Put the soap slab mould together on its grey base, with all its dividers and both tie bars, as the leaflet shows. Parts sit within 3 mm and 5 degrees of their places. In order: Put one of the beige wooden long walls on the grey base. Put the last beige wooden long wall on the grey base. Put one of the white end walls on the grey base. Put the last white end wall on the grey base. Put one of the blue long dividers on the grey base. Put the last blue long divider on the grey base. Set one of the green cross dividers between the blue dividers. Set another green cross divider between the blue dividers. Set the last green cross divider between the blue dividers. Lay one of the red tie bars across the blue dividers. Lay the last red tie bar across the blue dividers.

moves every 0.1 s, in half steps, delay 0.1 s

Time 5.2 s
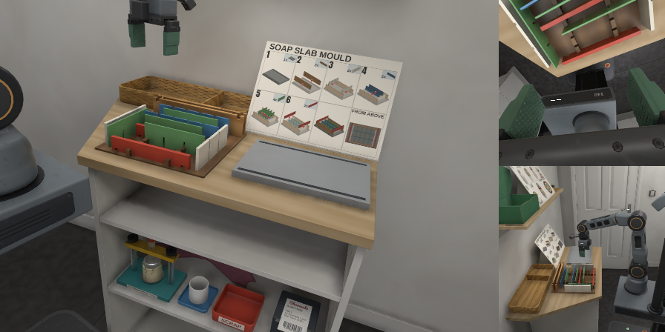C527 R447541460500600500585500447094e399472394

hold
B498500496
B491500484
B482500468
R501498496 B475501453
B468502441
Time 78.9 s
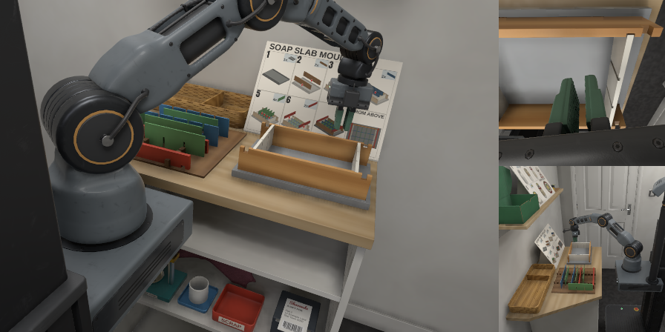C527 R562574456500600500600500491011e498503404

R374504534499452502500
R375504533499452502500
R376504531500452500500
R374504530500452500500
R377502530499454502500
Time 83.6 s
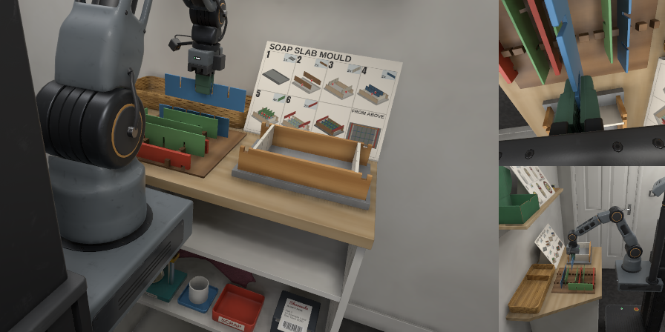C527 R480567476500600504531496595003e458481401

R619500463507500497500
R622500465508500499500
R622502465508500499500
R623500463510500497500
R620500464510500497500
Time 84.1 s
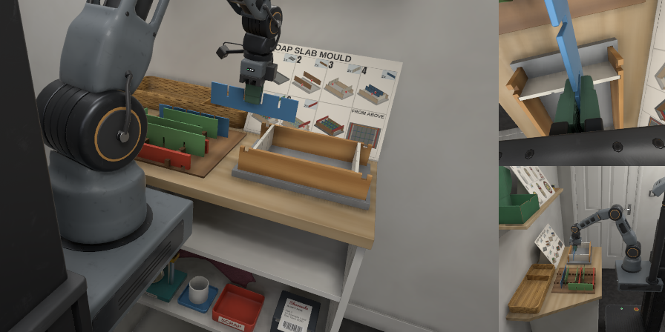C527 R512567466501599512531489594003e469481396

R622500465508500499500
R613502466507500497500
R604504469507500497500
R587516472507500497500
R567530479506500499500
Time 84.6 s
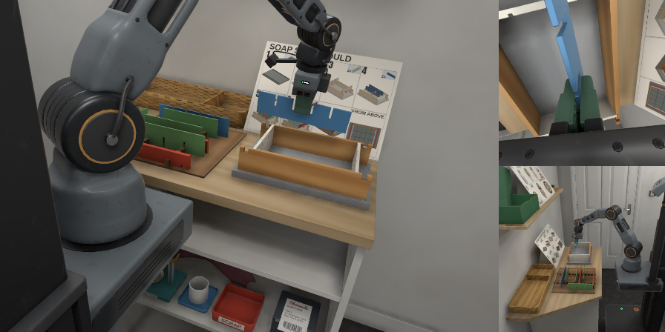C527 R542568457502598519531481593003e482485395

R538534488
R512528497
R500518500
R499506502
hold
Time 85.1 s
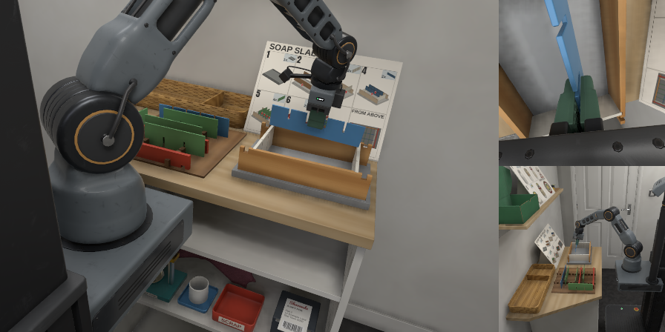C527 R549575455502598521531480593003e488489396

hold
R500502500
R498506499
R498508499
R499508502500498500500
R499508502
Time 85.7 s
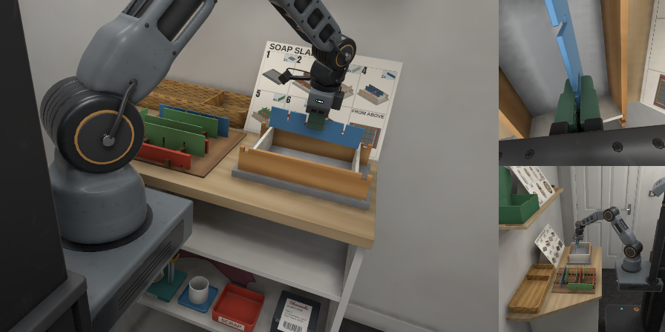C527 R549576455502598521531480593003e488490396

R500508500
R500506497497500500500
R499504494494500501500
R500504497490500503500
R503506500484500505500
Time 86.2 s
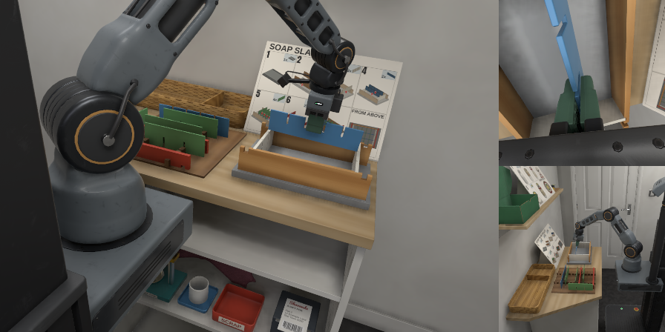C527 R549577454501598518530482594003e489490397

R505506504479500505500
R505508504479500505500
R505508504482500504500
R502506504489500502500
R502504504
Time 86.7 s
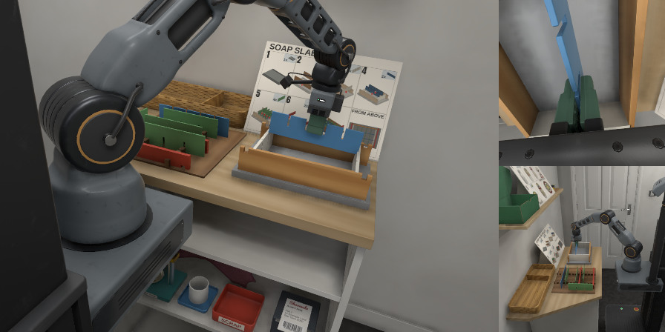C527 R550579455496600501530500595003e492496402

R504504505
R503504507
R502502501
R500502497
R498504499500500497500
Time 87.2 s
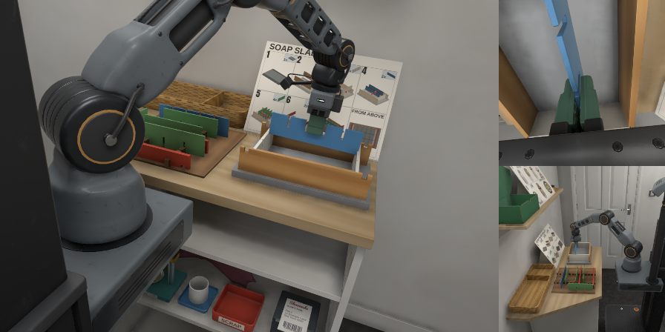C527 R550580456497600500530500595003e493497404

R497508500498500496500
R497508500
R497508500500500497500
hold
R499502502
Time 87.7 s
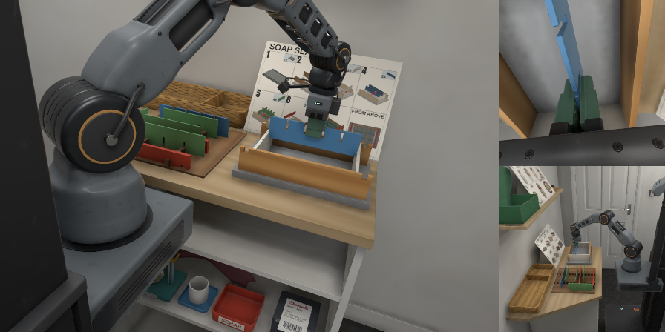C527 R549582456500600500530500595003e492497404

hold
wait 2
R500508500
R500518500
R500530500
R500534500
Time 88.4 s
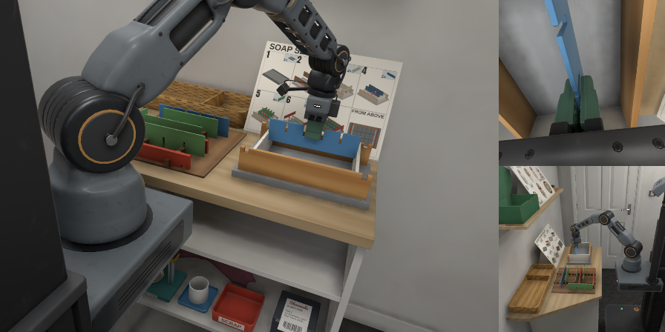C527 R549583456500600500530500595003e492498404

R500534500
R501532498
R501522498
R500514500
hold
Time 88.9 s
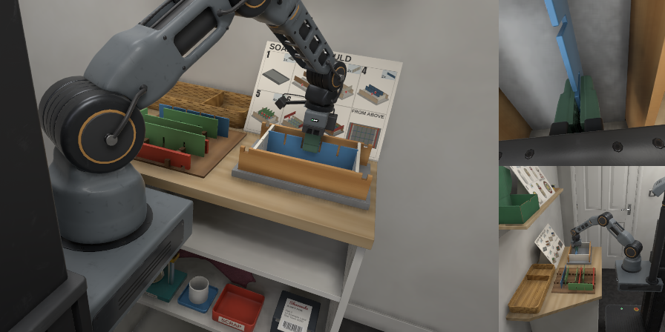C527 R549592456500600500530500595003e494501406

R500502500
hold
hold
R500504500
hold
R499506502
R499508502500500503500
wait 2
R497498500
R497486500
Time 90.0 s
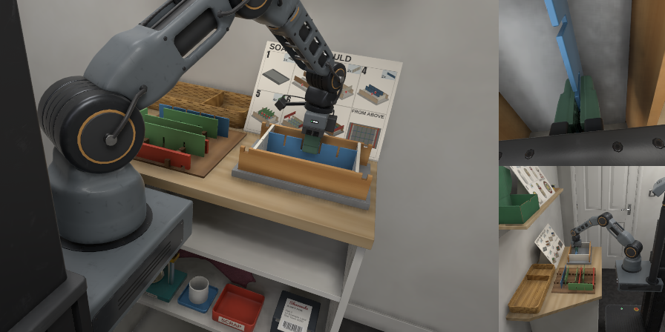C527 R549593456500600500530500595003e495501406

R500472500
R500464500
R500464500
R500462500
R500462500
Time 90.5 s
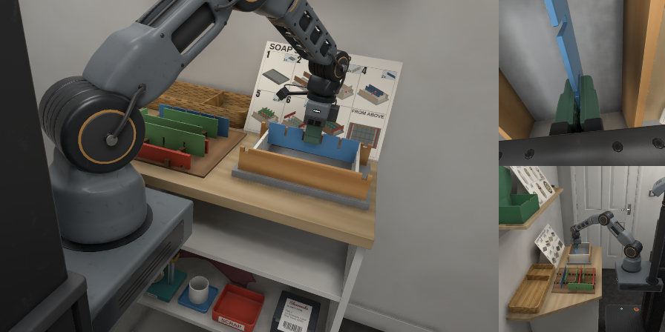C527 R549585456499600500530500595003e493499405

R500464500
R500470500496500502500
R500476500492500504500
R502484504487498508500
R502490504483498510500
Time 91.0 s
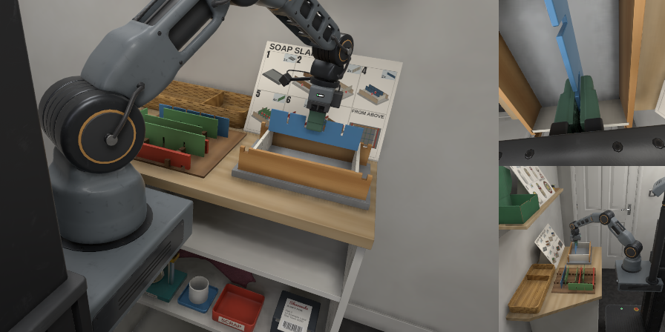C527 R549577456497600496530505595003e492497404

R502494504483500510500
R500494503483500510500
R500496500487500508500
R500498500492500504500
R500498500
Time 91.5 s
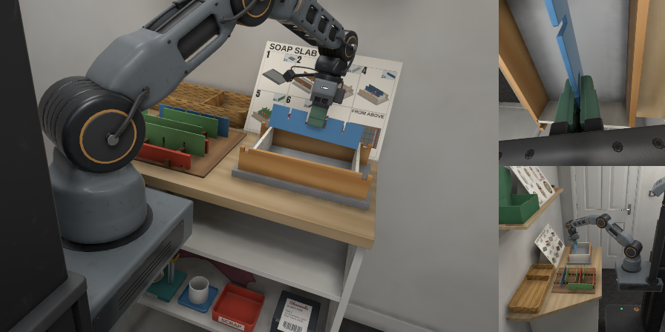C527 R549576457489598482528521594003e495504409

hold
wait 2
R502504501
R502508501
R501510498
R500508500
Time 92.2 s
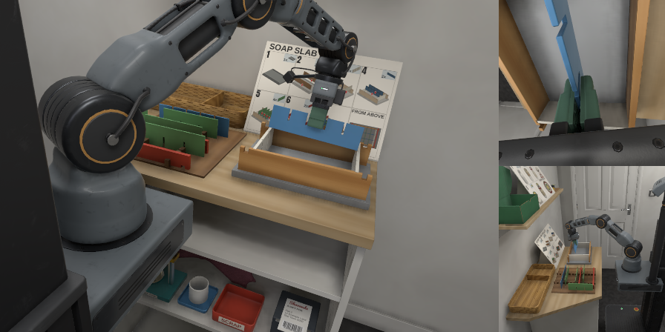C527 R550577457489598481528521594003e496505409

R500506500
R500506503
R500504503504500498500
R500502503511500495500
R502502497516500495500
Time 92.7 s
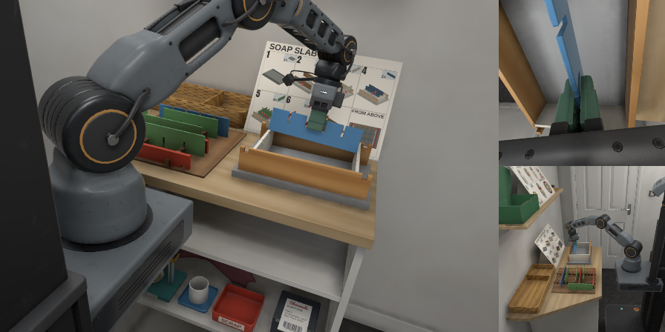C527 R550578457490598483529519594003e496505410

R504506495520502492500
R504506495520502492500
R505506494517500493500
R503506492511500495500
R503504492
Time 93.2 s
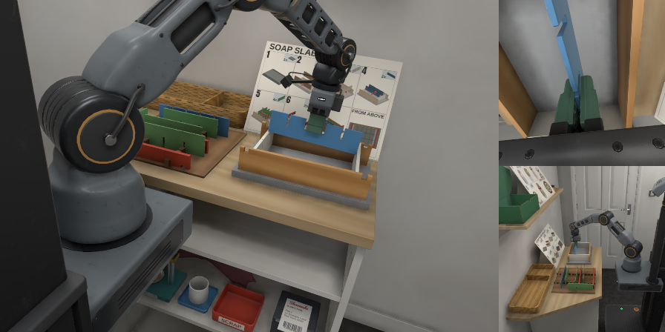C527 R549579457494600499529502596003e493498404

R503504492
hold
R502504497498502496500
R499504504
R499506504498500496500
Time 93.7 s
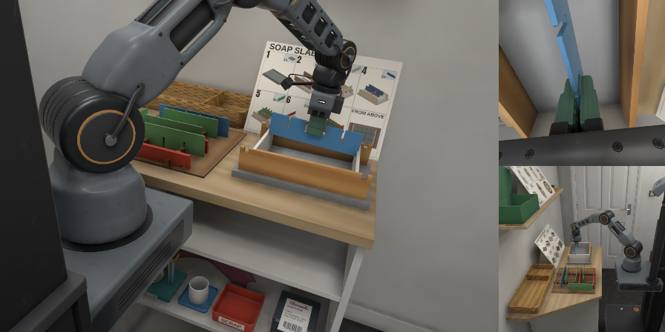C527 R550580456496600501530500595003e493497403

R499508502498500496500
R497508500
R497506500500500497500
R498506499
hold
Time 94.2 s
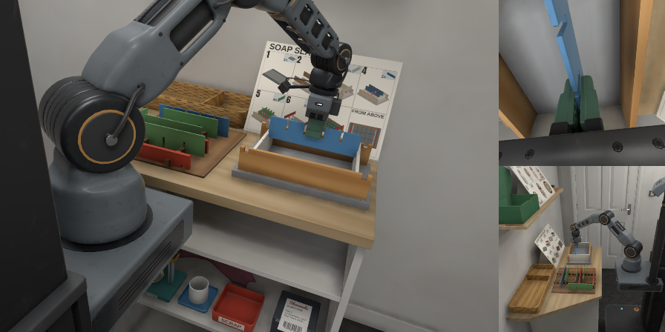C527 R549582456499600500530501595003e492497404

R500500500
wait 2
R500506500
R500514500
R500524500
R500530500
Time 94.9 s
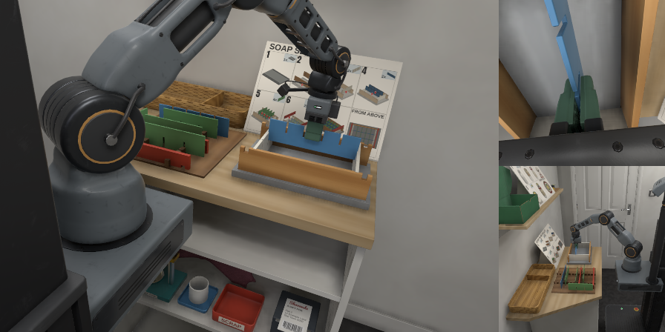C527 R549585456499600500530501595003e493498404

R500534500
R498534499
R498526499
R500518500
R500510500
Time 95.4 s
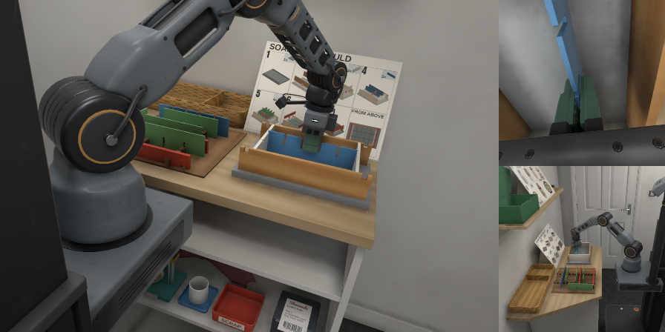C527 R549593456499600500530500595003e495501406

hold
hold
R498494499
R498484499
R500472500
R500464500
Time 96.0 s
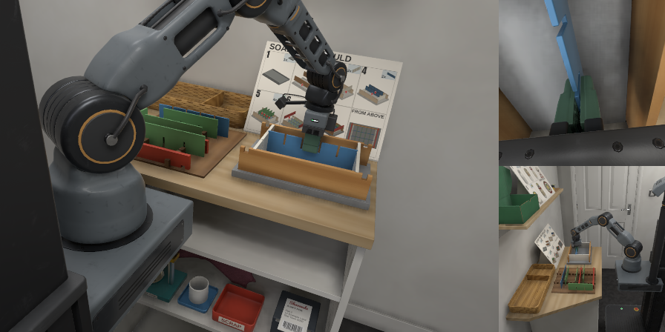C527 R549592456499600500530500595003e494500406

R500462500
R500462500
R500464500
R500464500
R500468500497500500500
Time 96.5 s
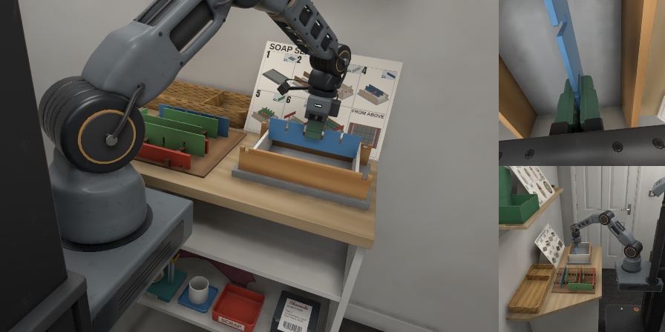C527 R549582456499600500530500595003e492497404

R499476502492500501500
R500484503484500501500
R501490506480500500500
R501494506479500502500
R502494504480500503500
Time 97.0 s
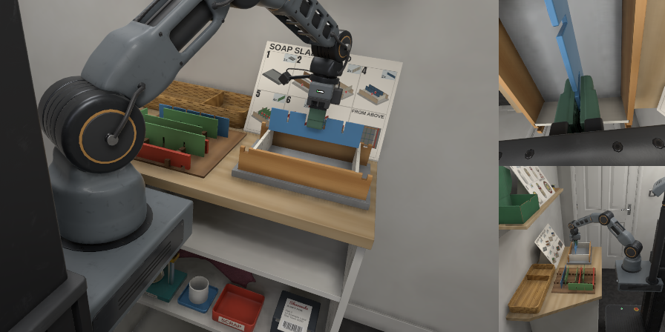C527 R549576456498599490530510595003e492498406

R500494503486500502500
R502496501492500501500
R500498500496500499500
hold
hold
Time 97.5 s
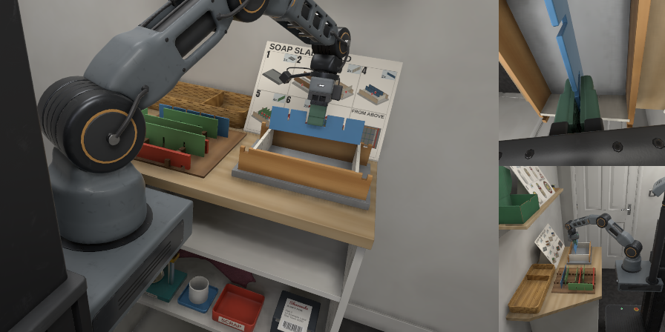C527 R549575457497598478530521593003e493503409

hold
hold
R500504500
R500506500
R500510500
R500510500
